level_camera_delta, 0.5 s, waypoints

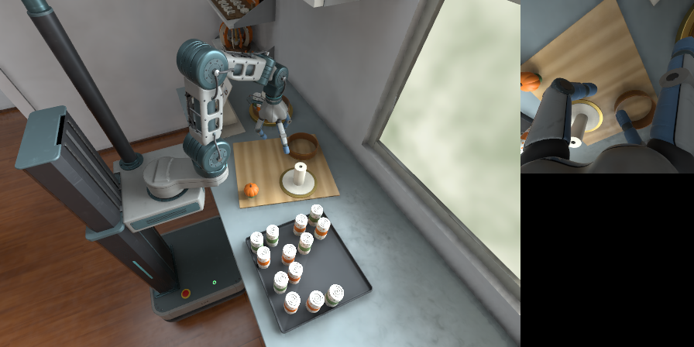R 39 713 784, 0 100 0, 92 -1 38, 54, tips 0 -37 157, 124 0 138, 0 36 158, -124 0 138. Base. Camera 1683, -1 78 63, 100 2 0

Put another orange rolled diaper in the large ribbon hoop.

R512504303499495500501t500500500i500500500m500500500r500500500
